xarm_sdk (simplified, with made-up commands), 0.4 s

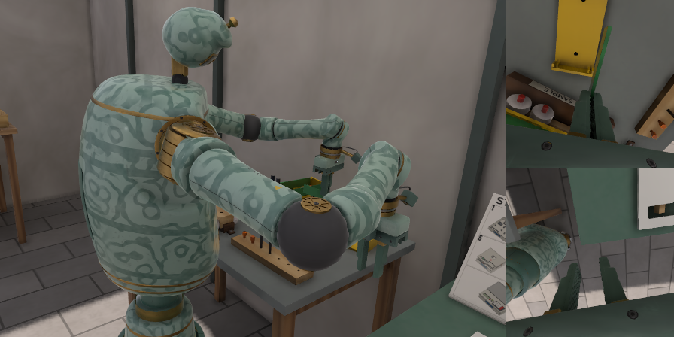R 400 -331 221, 0 0 -100, 50 -86 0, 26. L 539 213 166, -3 3 -100, -82 -57 1, 3. Base. Camera -17 -999 658, 24 92 -31, 97 -24 4
right.set_servo_cartesian([400.0, -330.6, 221.3, -180.0, -0.1, 30.2])
right.set_gripper_position(199)
left.set_servo_cartesian([538.9, 212.8, 166.0, 179.6, 2.1, -55.3])
left.set_gripper_position(23)
base.move(0.0, 0.0, 0.0)

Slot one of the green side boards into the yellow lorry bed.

right.set_servo_cartesian([400.0, -330.6, 221.2, -179.9, -0.1, 30.2])
left.set_servo_cartesian([577.0, 156.9, 109.3, 180.0, 1.9, -52.9])
left.set_gripper_position(0)
